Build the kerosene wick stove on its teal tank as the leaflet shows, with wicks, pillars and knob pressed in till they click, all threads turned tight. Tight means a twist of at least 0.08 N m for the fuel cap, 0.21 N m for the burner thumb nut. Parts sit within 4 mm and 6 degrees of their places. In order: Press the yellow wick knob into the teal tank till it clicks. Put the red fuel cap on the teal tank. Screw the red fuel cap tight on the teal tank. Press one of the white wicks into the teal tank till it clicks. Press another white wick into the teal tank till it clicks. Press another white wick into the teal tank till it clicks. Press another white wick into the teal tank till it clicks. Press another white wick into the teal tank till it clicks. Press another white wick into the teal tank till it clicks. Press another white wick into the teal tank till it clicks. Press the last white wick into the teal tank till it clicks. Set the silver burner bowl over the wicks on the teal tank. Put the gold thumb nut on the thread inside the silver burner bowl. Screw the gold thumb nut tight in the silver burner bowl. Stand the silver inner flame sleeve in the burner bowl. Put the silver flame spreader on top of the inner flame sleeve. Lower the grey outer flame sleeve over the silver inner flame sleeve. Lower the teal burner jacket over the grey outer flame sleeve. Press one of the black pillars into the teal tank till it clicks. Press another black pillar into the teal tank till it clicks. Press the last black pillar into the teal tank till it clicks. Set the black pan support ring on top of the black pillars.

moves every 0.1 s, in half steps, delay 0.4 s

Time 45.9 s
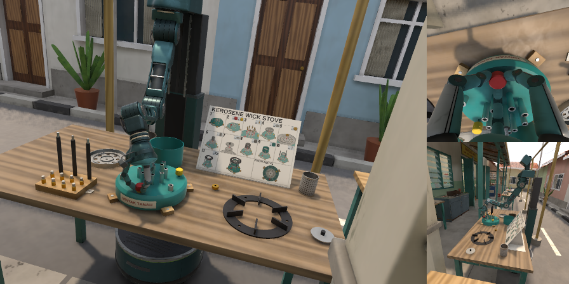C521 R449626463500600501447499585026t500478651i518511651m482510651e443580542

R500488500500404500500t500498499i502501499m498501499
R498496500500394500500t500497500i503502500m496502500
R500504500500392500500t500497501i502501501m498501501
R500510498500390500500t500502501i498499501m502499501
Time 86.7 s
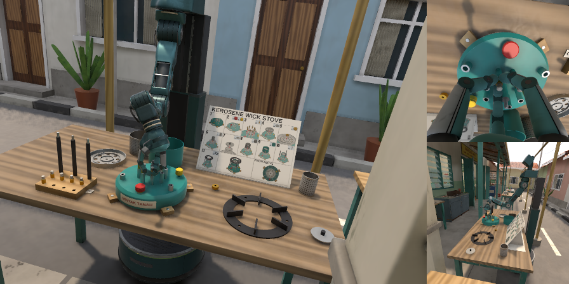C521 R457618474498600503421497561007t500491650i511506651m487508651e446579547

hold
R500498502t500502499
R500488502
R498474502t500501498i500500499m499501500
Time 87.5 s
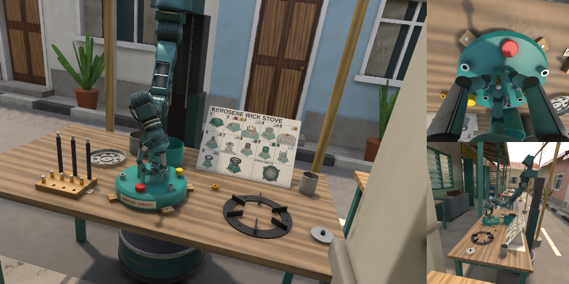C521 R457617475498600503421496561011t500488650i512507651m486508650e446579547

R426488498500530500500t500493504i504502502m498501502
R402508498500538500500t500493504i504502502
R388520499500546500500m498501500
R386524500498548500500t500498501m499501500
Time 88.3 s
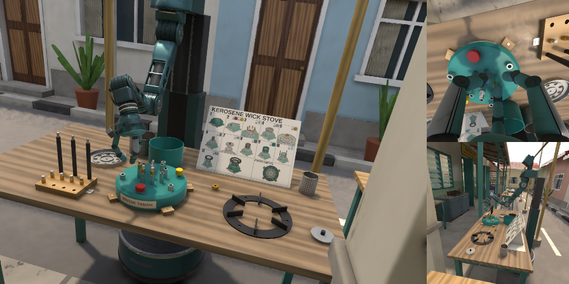C521 R434608475500600503444497583019t500482652i516509652m484509652e438577545

R385522498498550502500
R386522500498548502500
R386522500498546502500
R384522500498544502500
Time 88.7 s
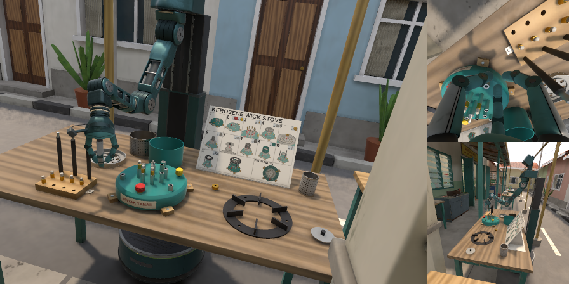C521 R410613474501600502477498597020t500481652i516509652m484509652e430577548

R383522498498542502500
R387524497498540502500
R406534500498532502500
R430546500498522502500
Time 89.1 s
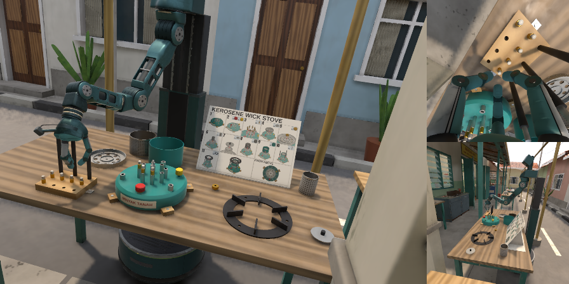C521 R387617474501600501511499599021t500481652i516509652m484509652e422574547

R462558499498514502500
R488562497t500502500i498499500m502499500
R500554498t500505500i496498500m504498500
R502536498
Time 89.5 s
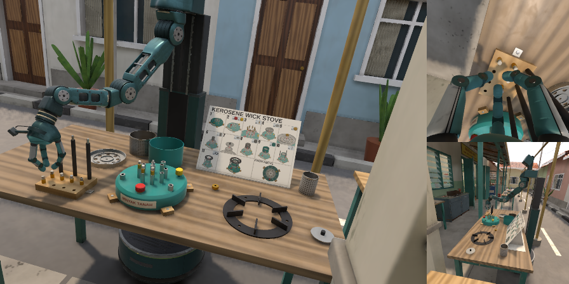C521 R365623474501600500536499593021t500481652i516509652m484509652e412567544

R502518500t500505500i496498500m504498500
Rt500505500i496498500m504498500
Rt500505500i496497500m504498500
Rt500508495i488493493m511494493
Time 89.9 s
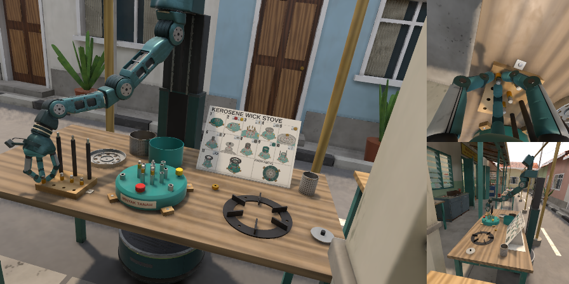C521 R362635474501600500540500592015t500484652i514508652m486508652e408562541

R500502500t500525482i468482472m532482473
Rt500538467i456475447m543475448
Rt500540463i455474441m545474442
Rt500539465i455474443m544474444
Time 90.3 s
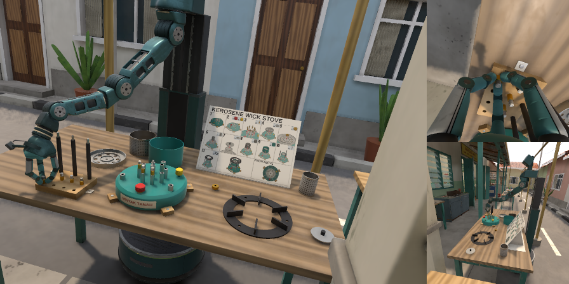C521 R362636474500600499540500592010t500488653i512507653m488507653e408562541

hold
hold
R500486500
R502472500
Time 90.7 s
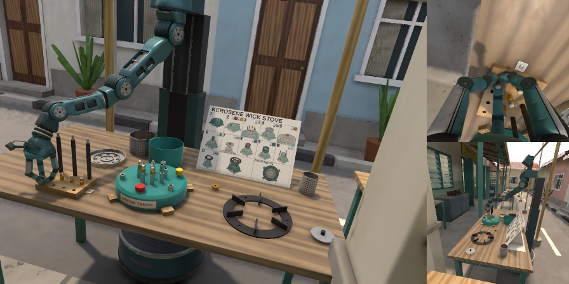C521 R362636474500600500540500592005t500490650i510506651m490506651e408562541

R504454500
R514442497500498500500
R542440493500492500500
R571448488502486500500
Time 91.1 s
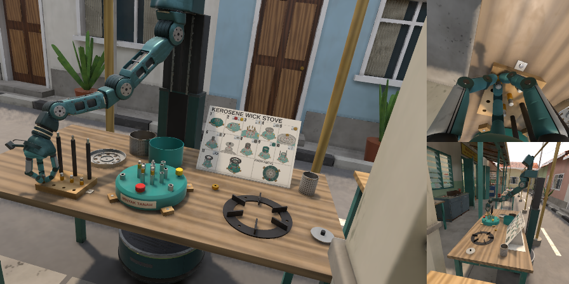C521 R362635474500600500540500592005t500490650i510506651m490506651e408562541

R599458482502480500500
R611462479502478500500
R615468480500476500500
R615466482500476498500
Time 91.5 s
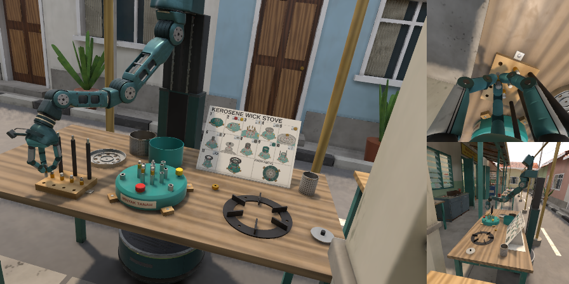C521 R367624473500600499537501593005t500490650i510506651m490506651e411566543

R615466486500476498500
R616466492502476498500
R614466499502474500500
R617466504500474500500
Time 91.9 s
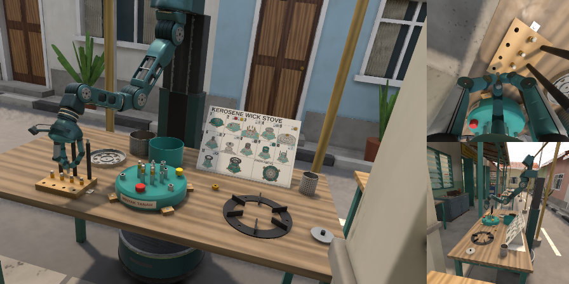C521 R387617469499600500524501597005t500490650i510506651m490506651e422572544

R615464510500474498500
R616466516502474498500
R612464523502474498500
R611466529500474500500
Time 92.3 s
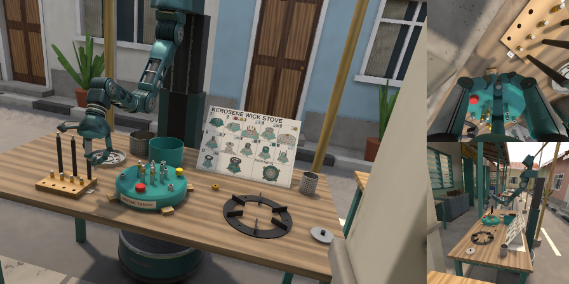C521 R413609468499600500504500600005t500490650i510506651m490506651e431575544

R611466533500472500500
R609468533500472498500
R601482530502474498500
R585502527502478498500
